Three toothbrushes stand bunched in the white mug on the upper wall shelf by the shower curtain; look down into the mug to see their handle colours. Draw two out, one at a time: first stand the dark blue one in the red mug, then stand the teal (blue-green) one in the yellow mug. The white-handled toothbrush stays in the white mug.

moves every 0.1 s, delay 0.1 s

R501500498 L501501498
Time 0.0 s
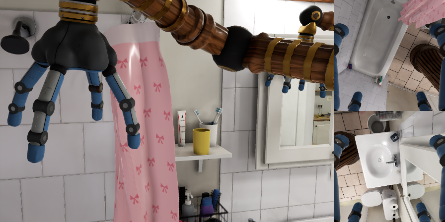C507 R632516563487599510562501578196t500390679i609500679m500609679r391500679e741475553 L461523384487598512517490598195t500610679i610500679m500390679r390500679e543485441

R497500497501500501500t500506500i494500500m500494500r506500500
R491499495502500502500t500512500i489500500m500489500r511500500
R485497492503500502500t500511500i489500500m500489500r511500500
R479496490505501503500t500508500i489500500m500489500r511500500
R475496489506501504500t500505500i489500500m500489500r511500500 L500501498
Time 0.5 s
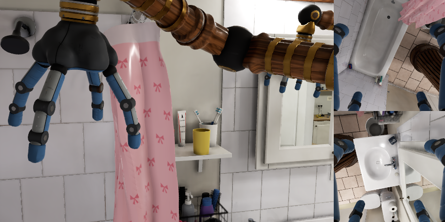C507 R626515561484598513562499578176t500402679i598500679m500598679r402500679e739473554 L461523384487598512517490598195t500610679i610500679m500390679r390500679e543485441

R475496489506500505500t500505500i489500500m500489500r511500500
R475497490505500505500t500506500i489500500m500489500r511500500
R476498491505500505500t500507500i489500500m500489500r511500500
R475498493505500505500t500508500i489500500m500489500r511500500
R474498495506500505500t500508500i489500500m500489500r511500500
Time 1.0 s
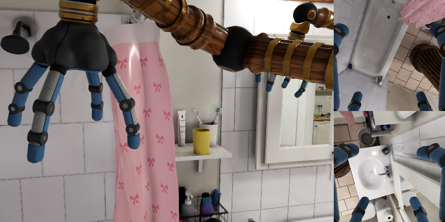C507 R611513557476594524563496577149t500412679i581500679m500581679r419500679e730468558 L461523384487598512517490598195t500610679i610500679m500390679r390500679e543485441

R473500496506500504500t500509500i489500500m500489500r511500500
R474501497505501504500t500509500i489500500m500489500r511500500
R474502500505501505500t500509500i488500500m500488500r512500500
R475503504505500505500t500509500i488500500m500488500r512500500
R476504506505500504500t500510500i488500500m500488500r512500500
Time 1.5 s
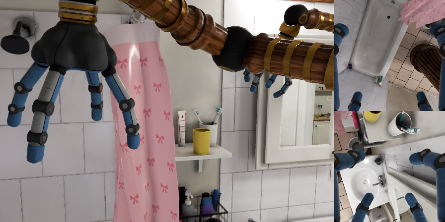C507 R596514557470589533565494576118t500426679i564500679m500564679r436500679e718464561 L461523383487598512517490598195t500610679i610500679m500390679r390500679e543485441

R478506509504500503500t500511500i487500500m500487500r513500500
R479507512504500503500t500512500i487500500m500487500r513500500
R480509514504500503500t500513500i487500500m500487500r513500500
R483510516503500503500t500513500i487500500m500487500r513500500
R485510518502500503500t500513499i487500499m500487499r513500499
